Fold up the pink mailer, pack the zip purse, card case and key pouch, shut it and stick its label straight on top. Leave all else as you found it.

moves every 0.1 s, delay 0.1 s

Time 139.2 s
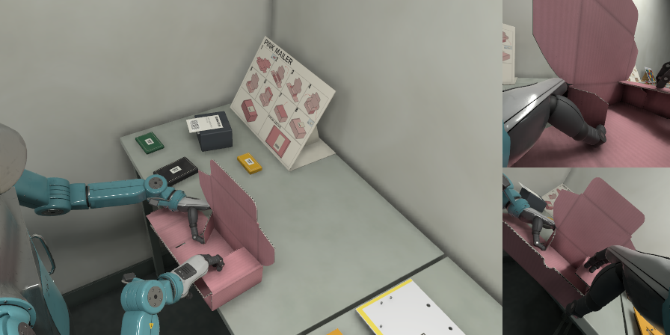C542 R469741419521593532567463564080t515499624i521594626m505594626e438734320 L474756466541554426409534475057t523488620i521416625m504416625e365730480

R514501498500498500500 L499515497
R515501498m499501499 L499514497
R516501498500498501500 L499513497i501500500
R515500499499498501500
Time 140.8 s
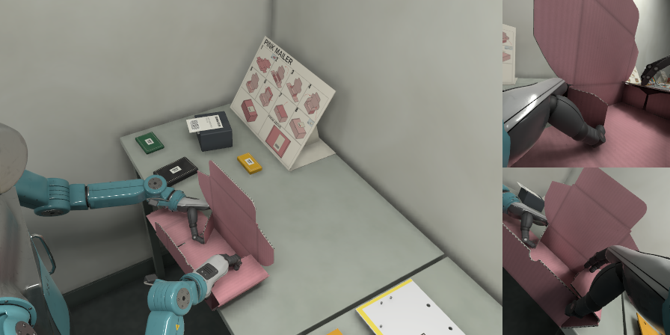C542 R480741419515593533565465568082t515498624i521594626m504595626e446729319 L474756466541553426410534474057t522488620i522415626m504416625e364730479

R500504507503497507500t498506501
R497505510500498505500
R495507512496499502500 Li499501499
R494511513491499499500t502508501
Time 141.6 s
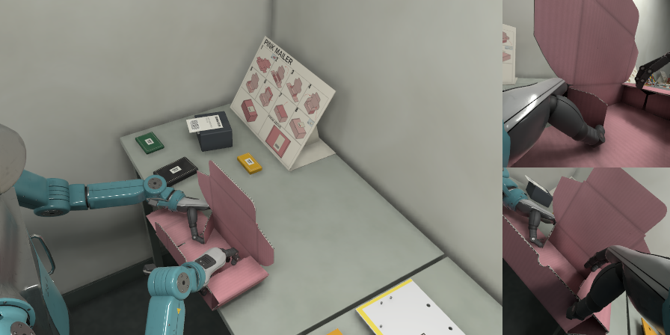C542 R478743424515596524564473572085t512496624i521594626m502597623e448729326 L473756466541553426410534474057t521488620i521415625m504416625e365730479

R499517504t505513501m503494503
R499517504496499504500t505513501m503493503
Rt505514501m503493504
R499516504t506514501m504492504
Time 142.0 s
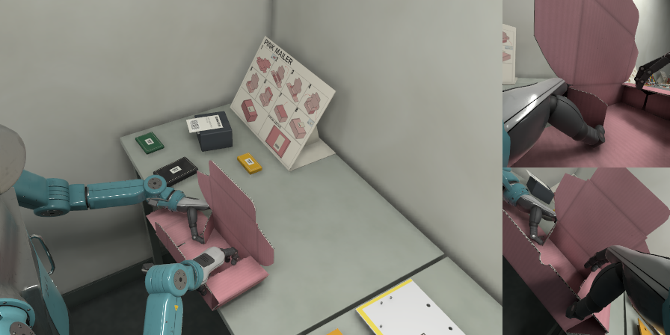C542 R477743423517596521564473572084t513496624i521594626m502598623e448729328 L473756466541553426410534474057t521487620i521415625m504416625e365730479

Rt506514501m504491504
R501515502498498507500t506515501m504490504
R502512500501497508500 Li501502501
R503509497503496509500t505515501m504489503
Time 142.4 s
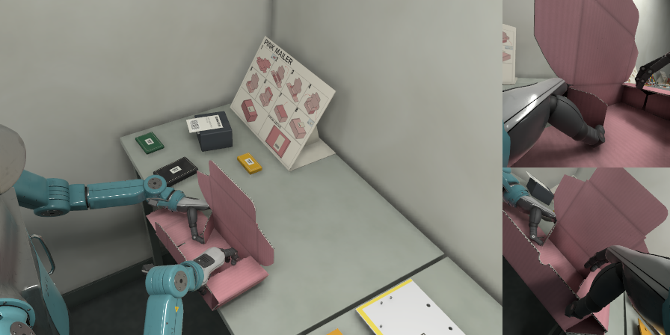C542 R478743423516596523563472572083t516497624i521594626m504597625e448729327 L473756466541553426410534474057t521488620i521415625m504416625e365730479

R504506494504496510500
R501505491504495509500t501515501m502488502e505492480 Li501503500
R498503488503494506500t498513501m500486501
R496503486501492504500t496510501m500485500
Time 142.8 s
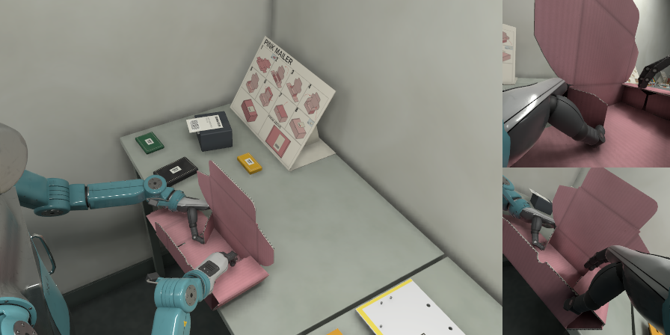C542 R478742420507594533561470573076t521505625i521594626m508598627e449728319 L474756466541553426410534474057t522488620i521416626m504416625e364730479

R495504486500490503500t495505501
R496505487499487502500t496497500m499490499
R498506488499484501500t498490499m497492499
R500506489499483500500t499489499m497493499
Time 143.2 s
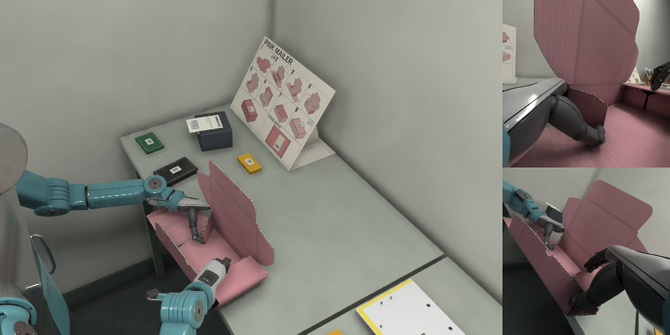C542 R475742415501594535548469582068t516510626i521594626m508591627e451723310 L474756466541553426410534474057t522488620i522416626m504416625e364730479

R501506490499483500500t499491499m498494499
R504506493498482499500m498495499 Li500502499
R507506495498482499500
R508506496498483498500m498496499
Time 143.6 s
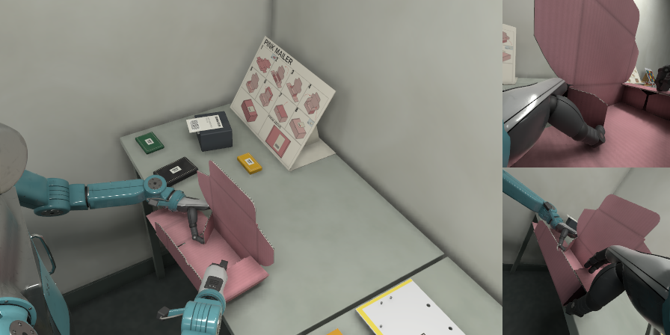C542 R476742411495594535525468591078t515500624i521594626m505591625e457714303 L474756466541553426410534474057t522488620i522416625m504416625e364730479

R509506497499483497500 Li499502500
R510506498499483497500m499497500
R511505499499483497500
R511505501500483496500m499498501
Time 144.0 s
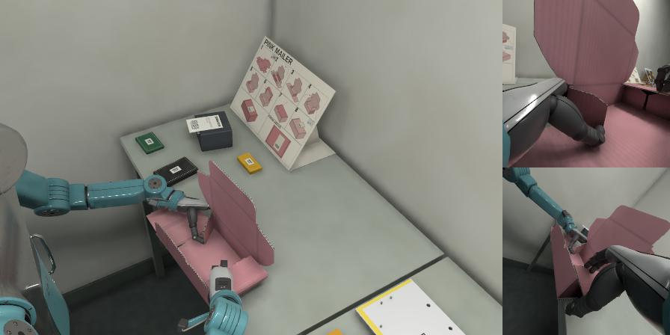C542 R479742410492594533503467594078t515499624i521594626m504591624e461709304 L474756466541553426410534474057t522488620i521416625m504416625e364730479

R512506503502484495500m499499501
R513506504502484495500m499500501
R514506504502484495500m499501501
R514506505503484494500m499502501
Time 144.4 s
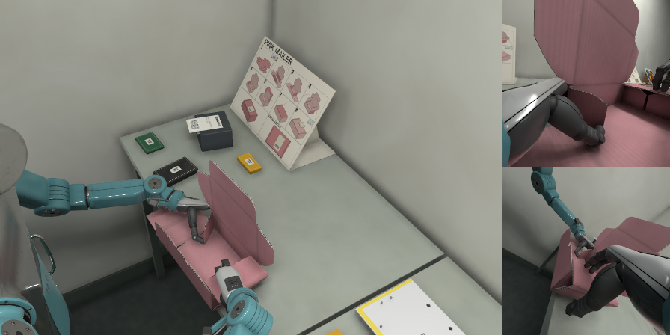C542 R484743411491593535474464590078t515499624i521594626m504591625e464709311 L474756466541553426410534474057t522488620i521416625m504416625e364730479

R513506505503484494500
R510505504502487496500m500501501 Li501502501
R507504503501492497500
R504504502500496498500
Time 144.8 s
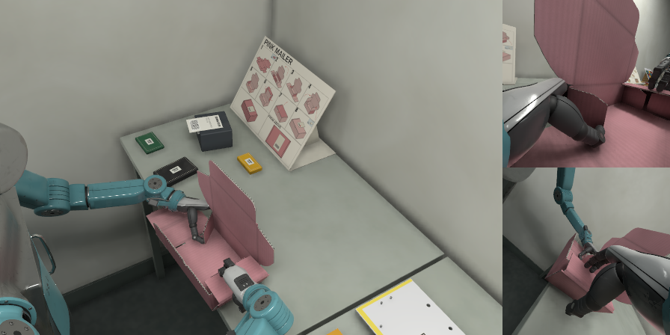C542 R488743413490592538455462581080t515499624i522594626m504594626e466710319 L474756466541553426410534474057t522488620i521416625m504416625e364730479

Rm500499500
Ri499499500
Rm500499499
Rt500501500i499498500m500498500
Rt500504501m500499500
Rt501509501i500494501m500497500 Li500502499
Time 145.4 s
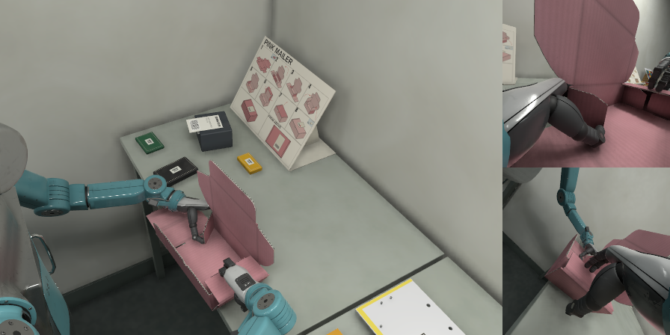C542 R489744413490592538452462579080t515500624i521594625m504595625e467710321 L474756466541553426410534474057t522488620i521416626m504416625e364730479

R502502501t501517501i500489501m500494500
Rt501523499i500484501m500491500
Rt501519498i499484500m500492500
R501504499t499488499i500501499m500501500
